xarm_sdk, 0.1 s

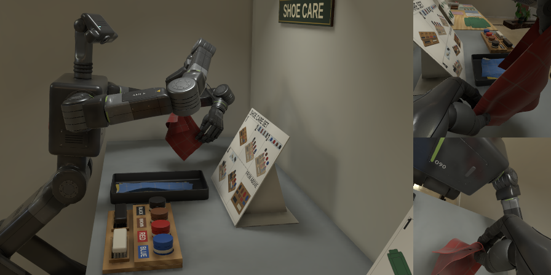R 359 67 276, 3 15 -99, -90 42 4, 0, tips 14 39 124, 21 54 126, 4 55 126, -12 49 122, -28 50 109. L 445 98 123, -63 -6 -77, -13 99 3, 1, tips 16 -39 124, 21 -55 125, 4 -55 125, -13 -50 122, -27 -52 110. Base. Camera 244 -1722 602, 12 96 -25, 99 -13 0
right.set_servo_cartesian([358.8, 66.9, 275.7, 177.9, 8.6, -115.5])
right.set_gripper_position(2)
right.move_thumb(14.5, 39.2, 124.3)
right.move_index(21.0, 53.8, 125.9)
right.move_middle(3.8, 55.0, 125.7)
right.move_ring(-12.5, 48.9, 122.1)
right.move_little(-27.8, 50.4, 109.3)
left.set_servo_cartesian([444.9, 97.7, 123.2, 177.5, -39.5, -171.0])
left.set_gripper_position(8)
left.move_thumb(15.5, -39.4, 123.9)
left.move_index(21.3, -55.3, 125.2)
left.move_middle(4.4, -55.3, 124.9)
left.move_ring(-12.6, -49.9, 121.9)
left.move_little(-27.3, -52.1, 109.5)
base.move(0.0, 0.0, 0.0)

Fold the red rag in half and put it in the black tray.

right.set_servo_cartesian([351.0, 66.8, 270.5, 177.5, 7.9, -120.5])
right.set_gripper_position(0)
right.move_thumb(14.8, 40.9, 123.8)
right.move_index(20.9, 52.5, 125.5)
right.move_middle(3.8, 55.4, 125.7)
right.move_ring(-12.5, 49.1, 122.0)
right.move_little(-27.6, 51.1, 109.3)
left.set_servo_cartesian([448.5, 101.1, 127.0, 177.4, -36.0, -170.7])
left.set_gripper_position(0)
left.move_thumb(14.9, -40.1, 123.8)
left.move_index(21.3, -54.3, 125.0)
left.move_middle(4.1, -54.2, 124.5)
left.move_ring(-12.6, -50.2, 121.9)
left.move_little(-27.2, -52.5, 109.5)
